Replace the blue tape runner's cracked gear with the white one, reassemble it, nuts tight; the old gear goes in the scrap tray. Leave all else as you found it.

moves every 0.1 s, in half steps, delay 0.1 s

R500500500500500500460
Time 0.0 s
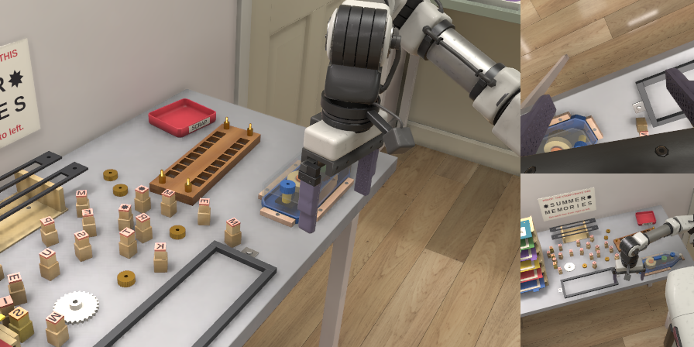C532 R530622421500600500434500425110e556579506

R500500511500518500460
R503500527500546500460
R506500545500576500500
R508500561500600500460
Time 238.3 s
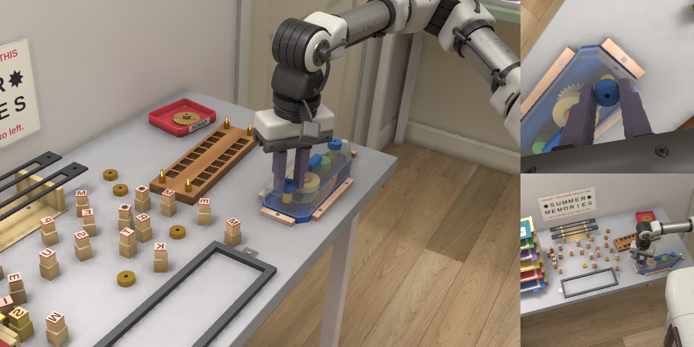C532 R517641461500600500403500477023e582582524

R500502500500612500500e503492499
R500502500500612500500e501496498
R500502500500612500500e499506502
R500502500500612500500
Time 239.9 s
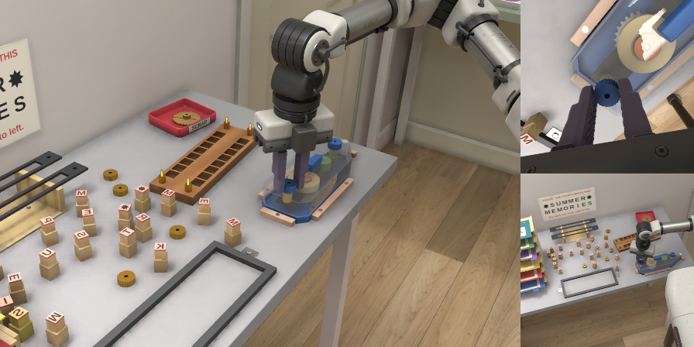C532 R517641461500600500598500522023e582580524

R500502500500612500500
R500502500500604500510
R500502500500568500500
R500502500500528500500
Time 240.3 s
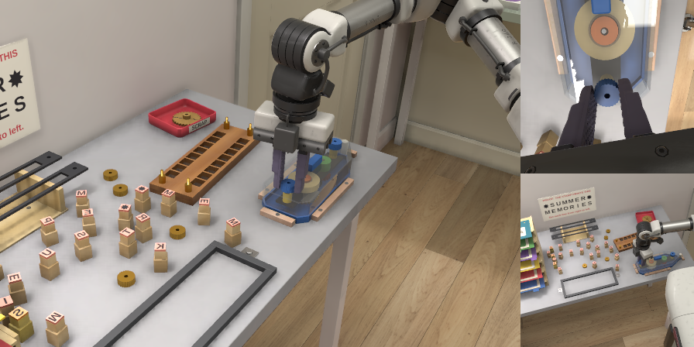C532 R517641461500600500590500456023e583576522

hold
hold
R498500499
R498500499500492500500e497510503
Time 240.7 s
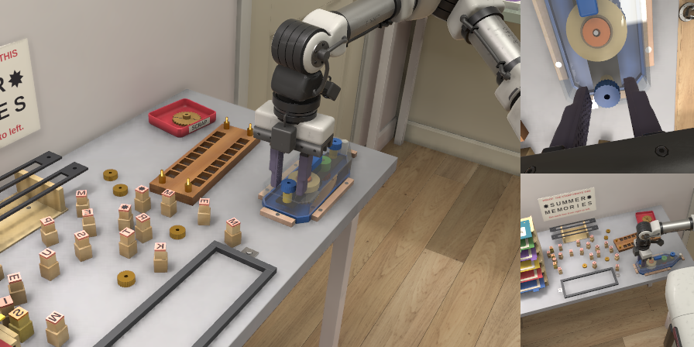C532 R517641461500600500589500454033e583576522

R500500500500456500500e495524509
R500500500500416500500
R500500500500392500500
R500500500500388500500
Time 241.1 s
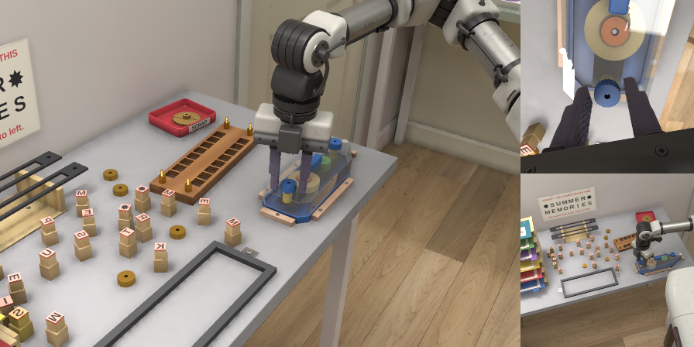C532 R517641461500600500600500501033e582581524

R500500500500388500500
R500500500500388500500e490542509
R500500500500388500500
R500500500500388500500
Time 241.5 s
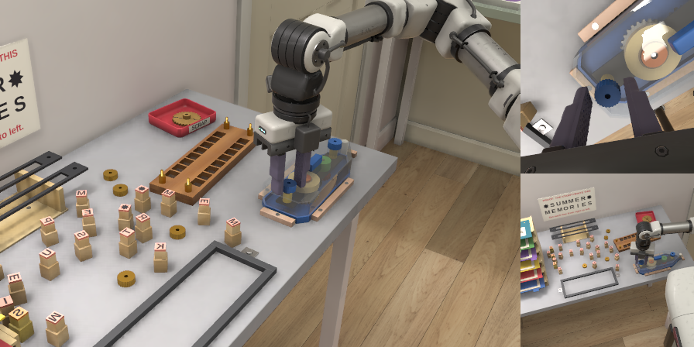C532 R517641461501600500570500572033e580589526

R500498500500388500500
R500500500500388500500
R500500500500388500500
R500500500500388500500e499506502
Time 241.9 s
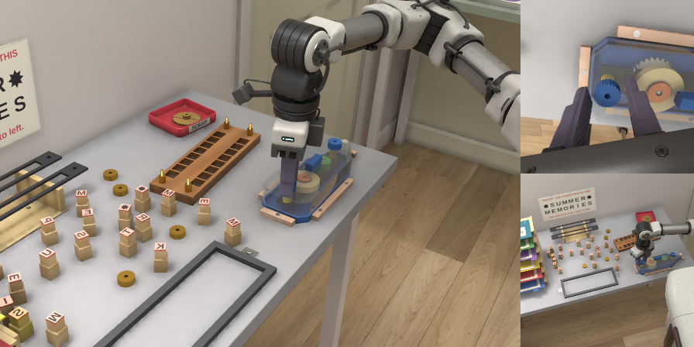C532 R517641461500600500498500600033e578595526

R500500500500388500500
R500500500500388500500
R500500500500388500500e502500501
R500500500500388500500e506484500
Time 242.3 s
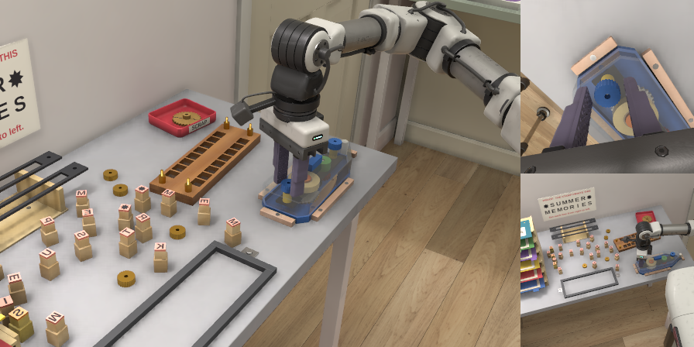C532 R517641461500600500428500569033e578596526

R502498501500388500500
R500500500500388500500e500500500
R500500500500388500500e504496501
R500500500500388500500
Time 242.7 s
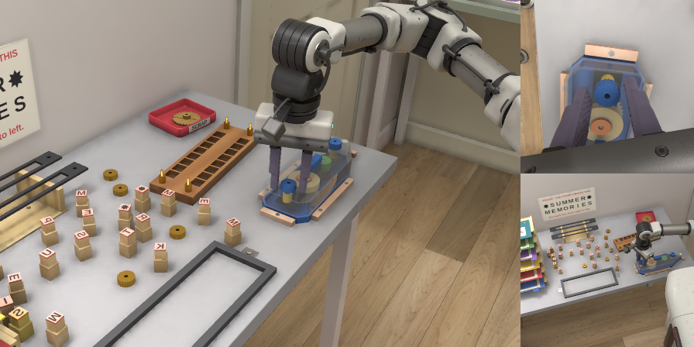C532 R517641461500600500401500488033e578595526

R500500500500388500500e497512501
R500500500498388499500e503492499
R500498500500386500500
R500498500500388500500e498502499
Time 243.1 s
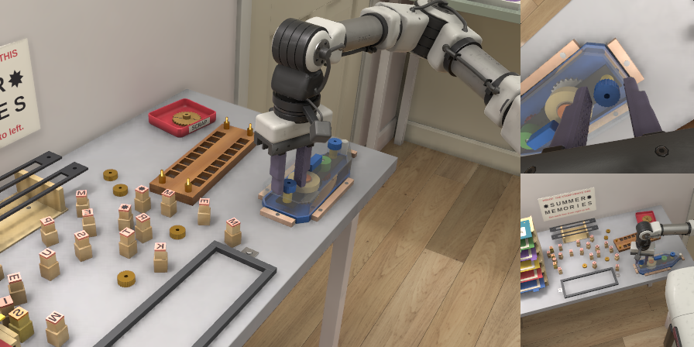C532 R517641461500600500439500421033e578595526

R500500500500388500500e502496501
R500500500500388500500
R500500500500388500500
R500500500500388500500
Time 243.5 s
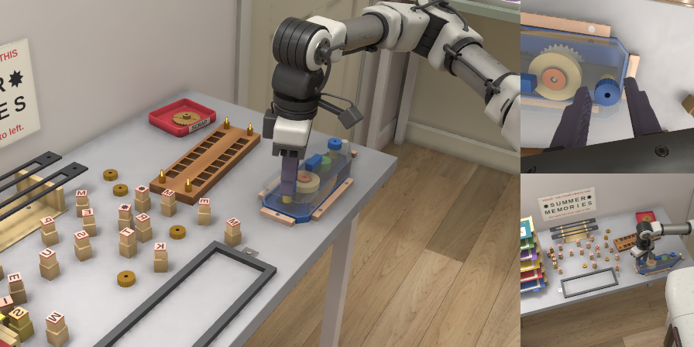C532 R517641461500600500503500400033e578597526

R500500500500388500500
R500500500500394500500
R500500500500430500500
hold
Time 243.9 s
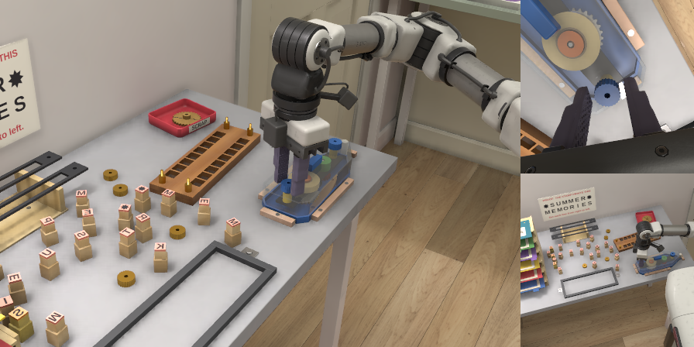C532 R517640461500600500567499426033e576602526

hold
R500500500502500501481
hold
hold
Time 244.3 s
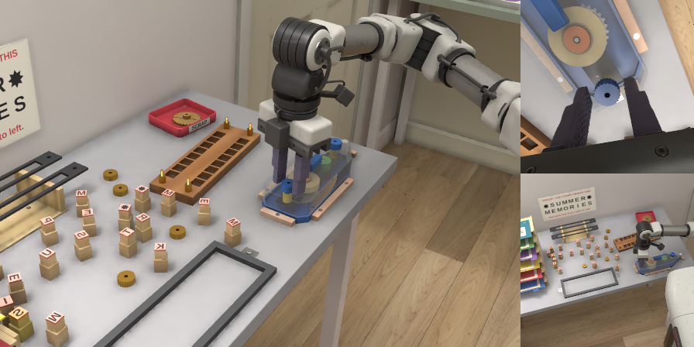C532 R517640461500600500567500426029e576602526

hold
hold
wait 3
R500500500500544500500
R500500500500588500500
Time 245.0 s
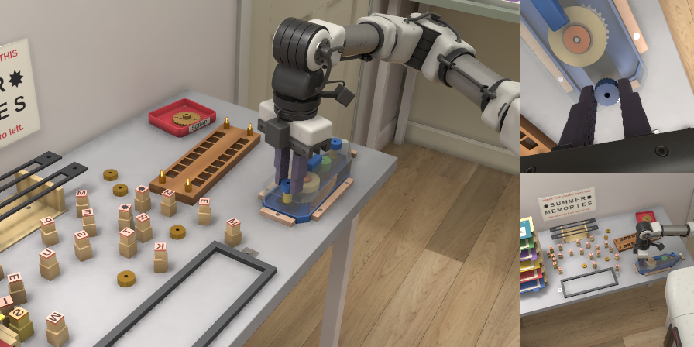C532 R517640461500600500560500420023e576601526

R500500500500612500500
R500500500500612500500
R500500500500612500500
R500500500500612500500
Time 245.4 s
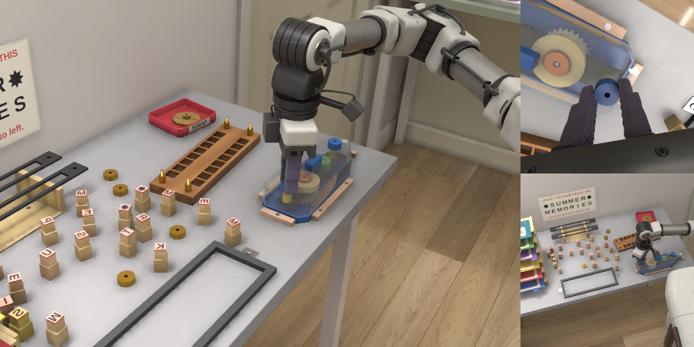C532 R517640461500600500495500400023e578595526

R500500500500612500500e511464498
R500500500500612500500
R500500500500612500500
R500500500500612500500
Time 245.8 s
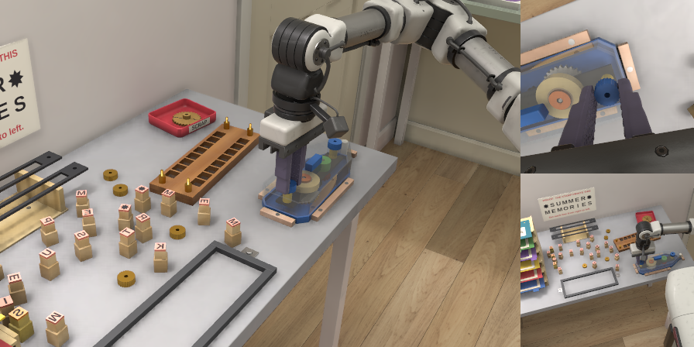C532 R517641461501600500420501440023e580588525

R500500500499612502500
R500500500499612502500
R500500500499612502500e507478494
R500500500500612500500e503492499
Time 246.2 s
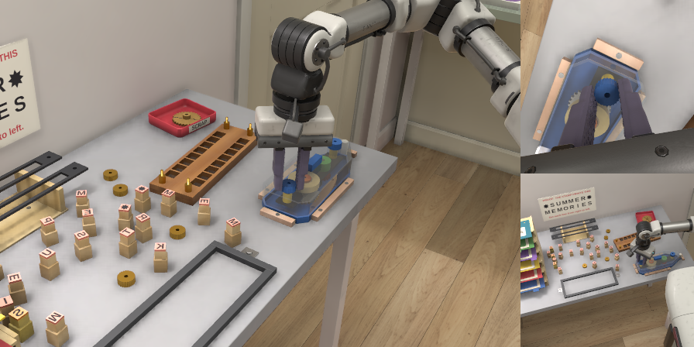C532 R517641461500600500400500505023e582581524

R500500500500612500500
R500500500500612500500e500500500
R500500500500612500500e502502501
R500500500500612500500e499508502
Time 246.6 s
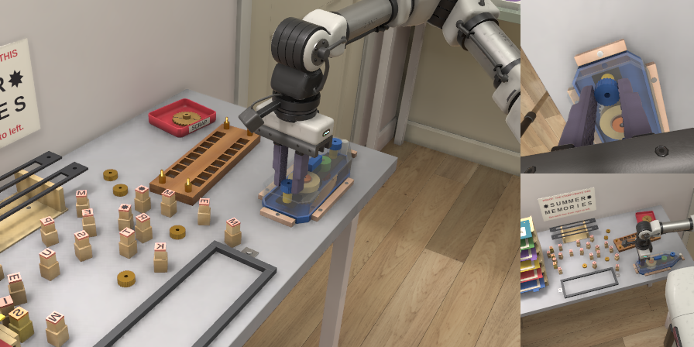C532 R517641461501600500433500574023e582581524

R500500500500612500500e500502500
R500502500500612500500e500498500
R500502500500612500500e497504501
R500502500500612500500
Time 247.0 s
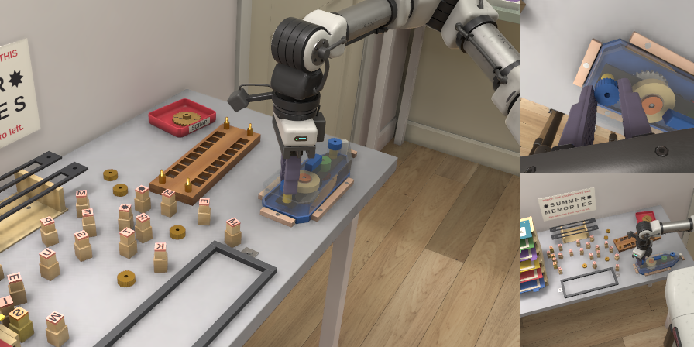C532 R517641461500600500506500600023e582581524

R500502500500612500500e502500501
R500502500500614500500e500502500
R500502500500612500500e499498497
R500502500500612500500e498502499
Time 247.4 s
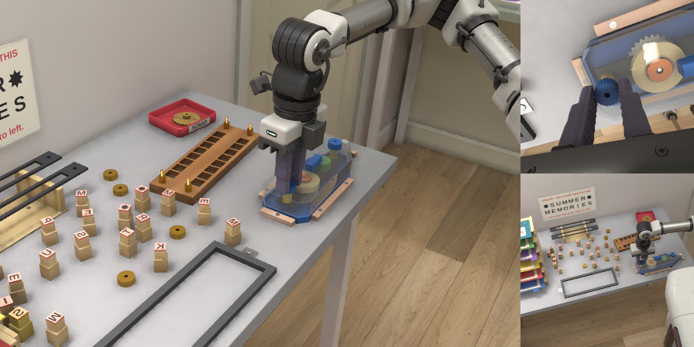C532 R517641461500600500575500566023e582580524

R500502500500612500500e499496497
R500502500500612500500
R500502500500612500500e501494498
R500502500500606500510e498502499
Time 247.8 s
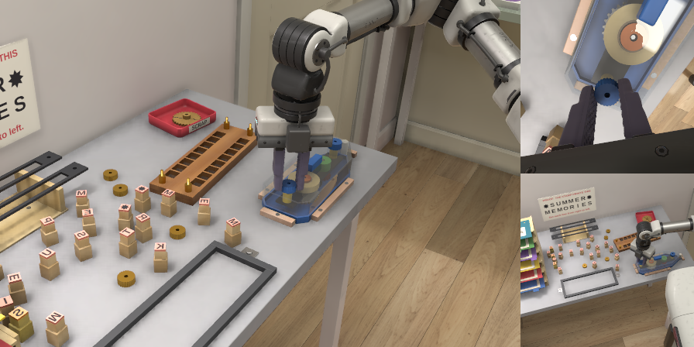C532 R517641461500600500599500484023e583578523

R500502500500568500500
R500502500500528500500
hold
R498498499500492500500
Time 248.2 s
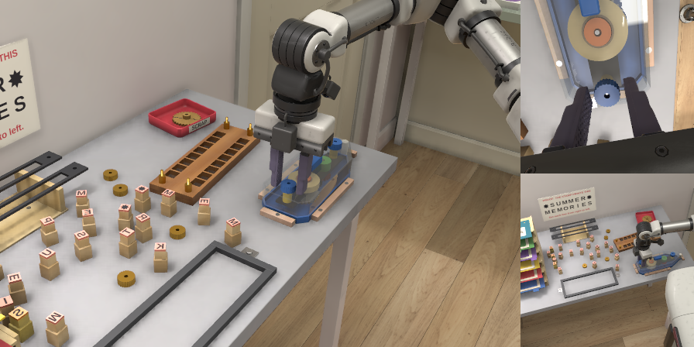C532 R517641461500600500589500454033e583578523

R498498499500456500500
R500500500500416500500
R500502500500392500500
R500500500500388500500e489544511
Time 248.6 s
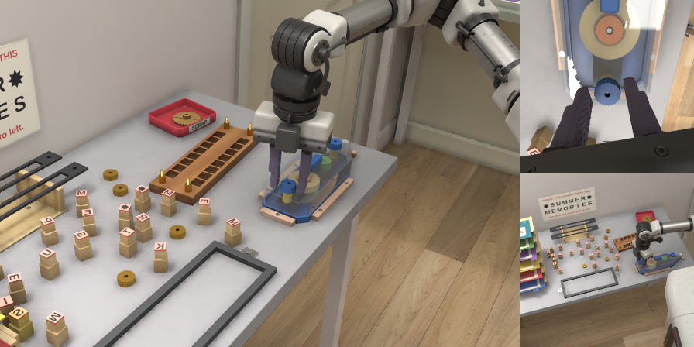C532 R517641461500600500600500492033e582583524

R500500500500388500500
R500500500500388500500
R500500500500388500500
R500500500500388500500e492536505
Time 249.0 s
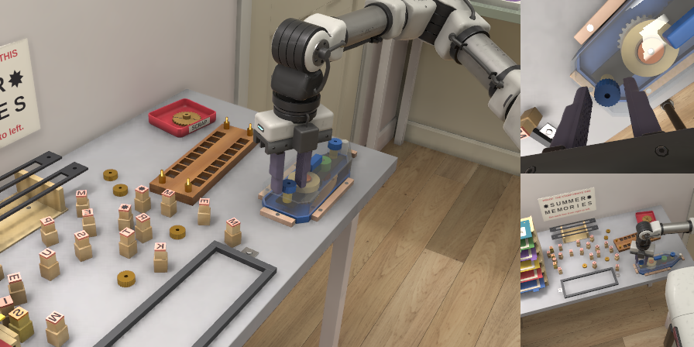C532 R517641461500600500576500565033e580591526

R502502501500388500500
R500502500500388500500
R500500500500388500500e498502499
R500500500500388500500
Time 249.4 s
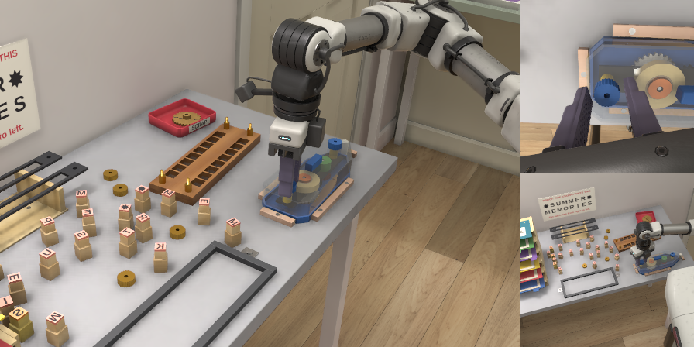C532 R517641461500600500508500600033e578596526

R500500500500388500500
R500500500500388500500e500500500
R500500500500388500500e504486500
R502498501500388500500
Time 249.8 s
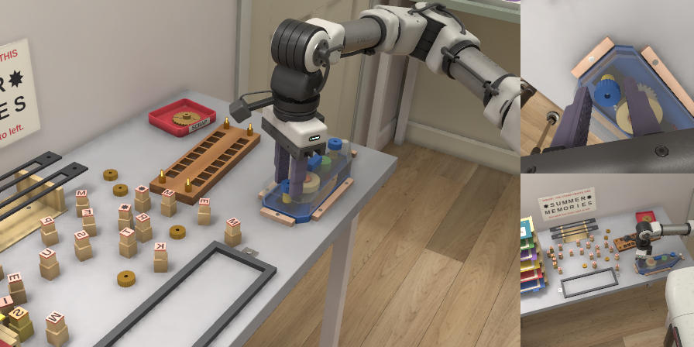C532 R517641461500600500435500576033e578595526

R500500500500388500500e500498500
R498502499500388500500e502494501
R500500500500388500500
R500500500500388500500e497512501
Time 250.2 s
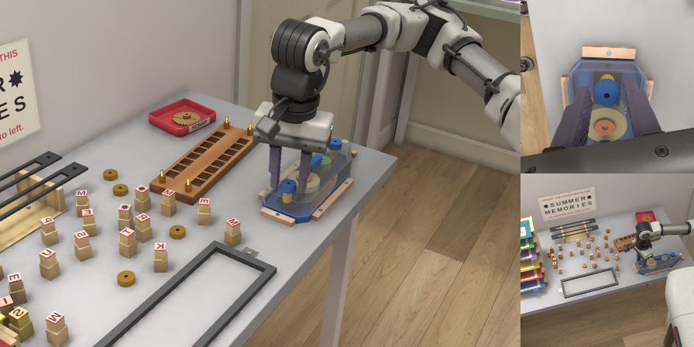C532 R517641461500600500400500497033e578596526

R500500500500388500500e501492498
R501500498500386500500
R500500500500386500500
R500500500498388499500e504496501
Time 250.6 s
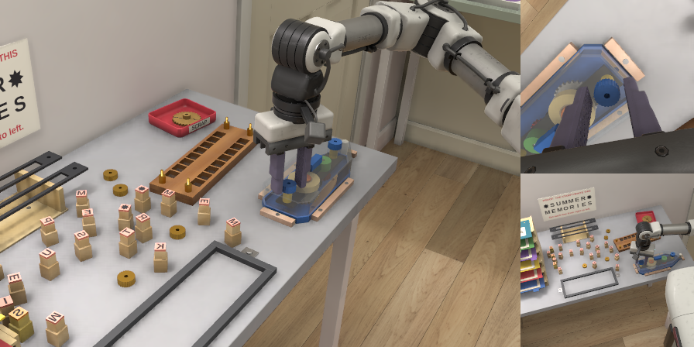C532 R517641461500600500432500427033e578597526

R500500500500388500500
R500498500500388500500e498502499
R500502500500388500500e501494498
R499500502500388500500e503490499
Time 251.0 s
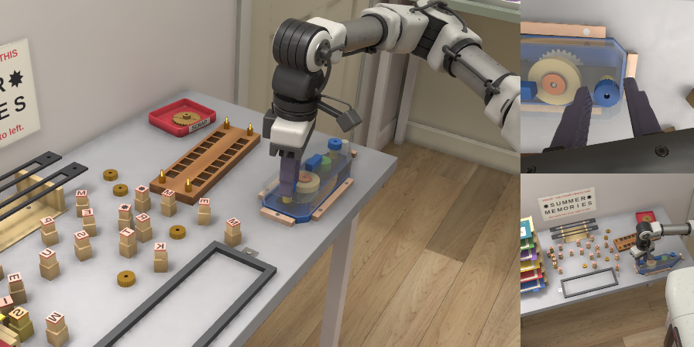C532 R517641461500600500504500400033e578596526

R502498501500388500500
R500500500500396500500
R500502500500432500500
R500500500500472500500
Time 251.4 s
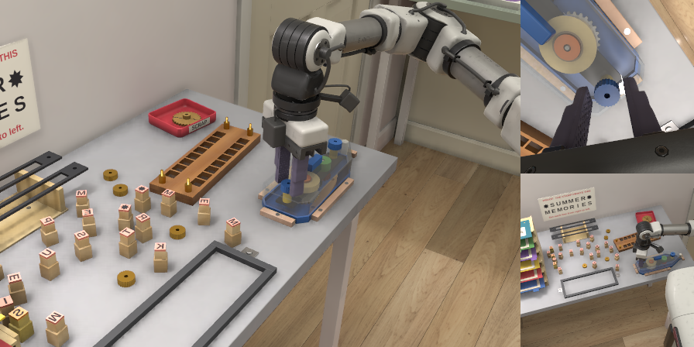C532 R517641461500600500566500425033e577599526

hold
R498500499500500500481
hold
R500500500
hold
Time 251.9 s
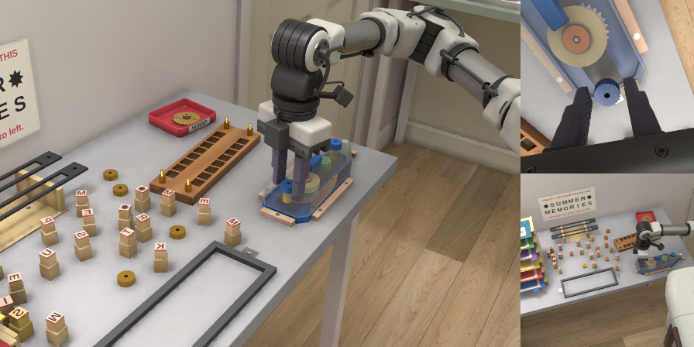C532 R517641461500600500568500426032e577599526

hold
hold
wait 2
R500500500500544500500
R500500500500588500500
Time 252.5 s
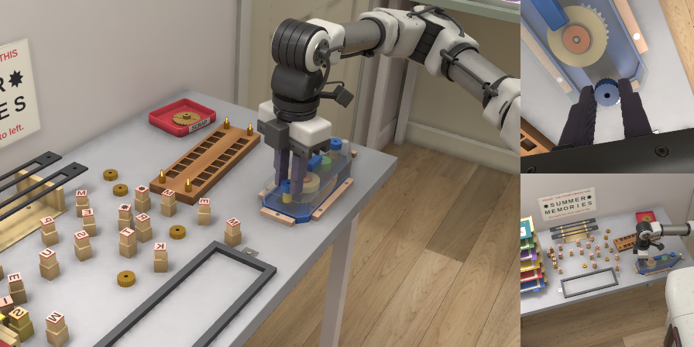C532 R517641461500600500560500420023e577598526

R500500500500610500500
R500500500500612500500
R500500500500612500500
R500500500500612500500
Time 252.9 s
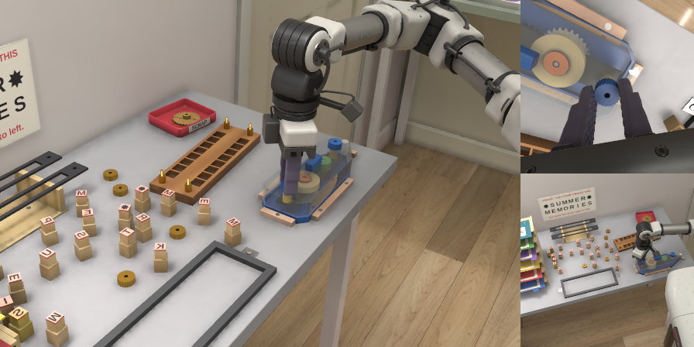C532 R517641461500600500496500400023e579592526

R500500500500612500500
R500500500500614500500
R500500500500614500500e509454488
R500500500500612500500
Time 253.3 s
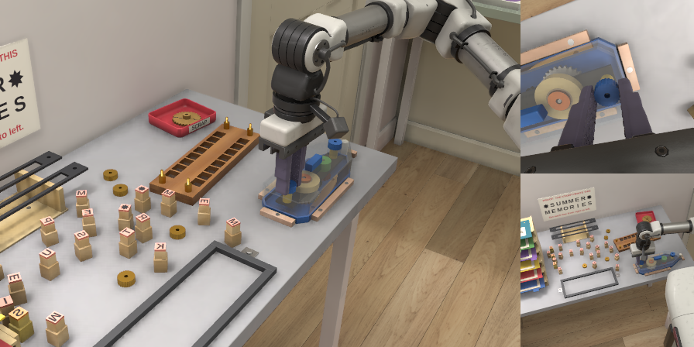C532 R517641461500600500420500441023e581584525

R500500500500612500500e505478493
R500500500500612500500e501496498
R500500500500612500500e500498500
R500500500500612500500e497506501
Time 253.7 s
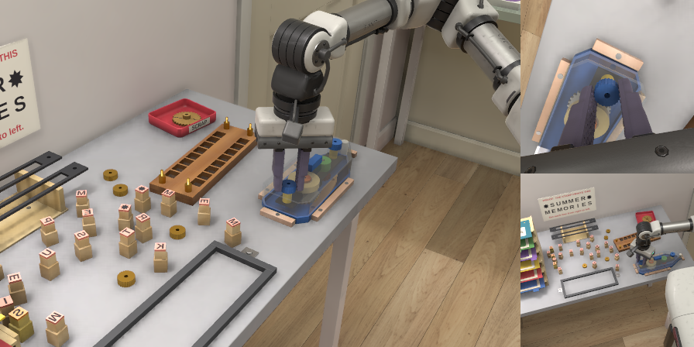C532 R517641461500600500401500515023e582581524

R500500500500612500500
R500500500500612500500e497508501
R500500500500614500500e499502502
R500500500500614500500e500498500
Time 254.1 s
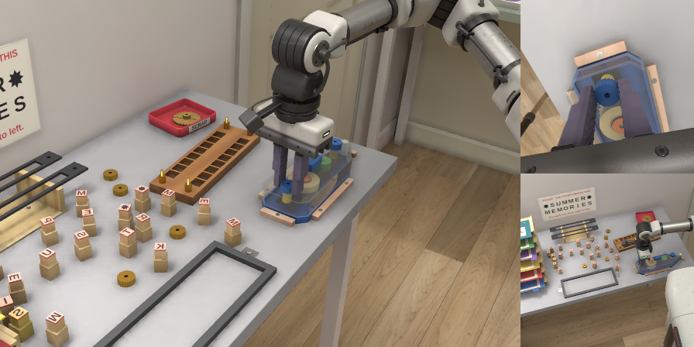C532 R517641461500600500441500581023e582582524

R500500500500612500500e502498501
R500500500500612500500
R500500500500612500500e499506502
R500500500500612500500e501504503
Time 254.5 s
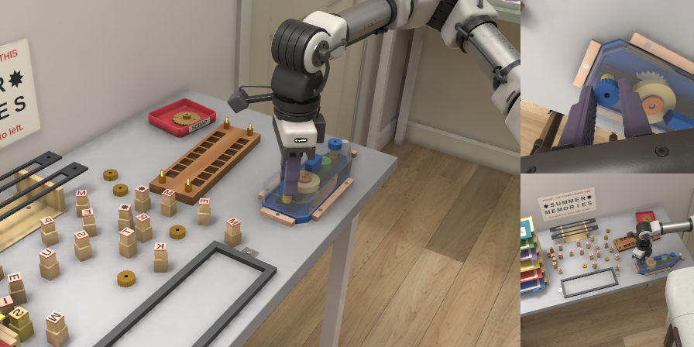C532 R517641461500600500516500599023e582580524

R500500500500612500500e499510504
R500500500500614500500e501502503
R500500500500614500500
R500500500500612500500e502498501
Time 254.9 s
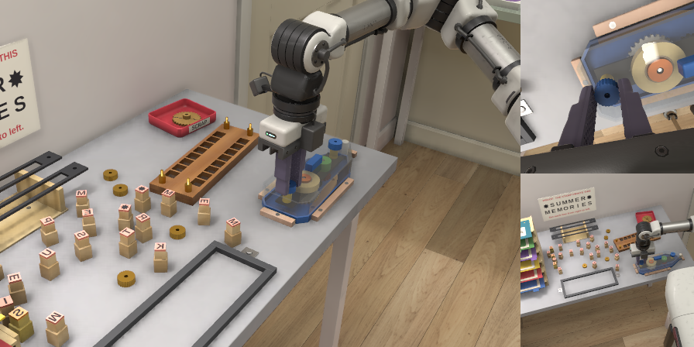C532 R517641461501600500582499558023e582580523

R500500500500612500500e501504503
R500500500499612502500
R500500500499612502500
R500500500500606500510
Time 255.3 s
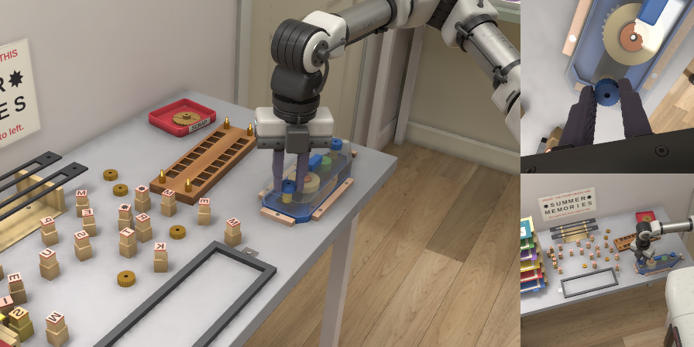C532 R517641461500600500599500483023e583577523

R498500499500570500500
hold
R500500500
R500500500500492500500
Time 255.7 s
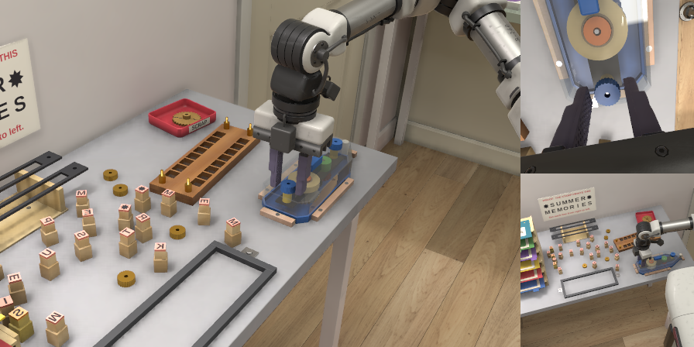C532 R517641461500600500589500454033e584573521

R500500500500456500500
R500500500500416500500e490538513
R500500500500392500500
R500502500500388500500
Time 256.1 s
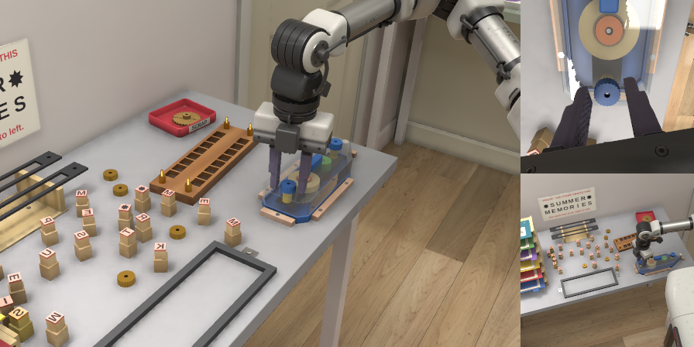C532 R517641461500600500600500500033e582579523

R500500500500388500500
R502500501500388500500
R500500500500388500500e490542509
R500500500500388500500
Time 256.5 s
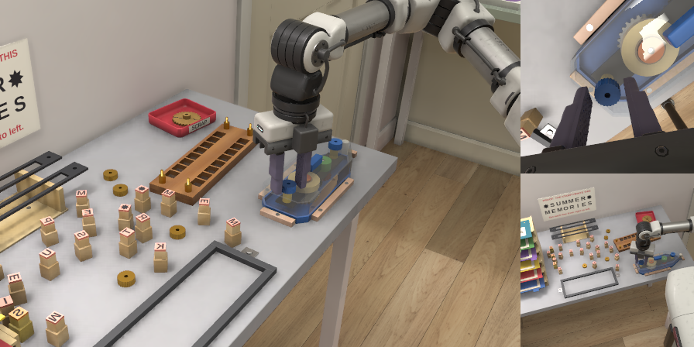C532 R517641461500600500577500564033e581587525

R500500500500388500500
R500500500500388500500
R500500500500388500500
R500500500500388500500
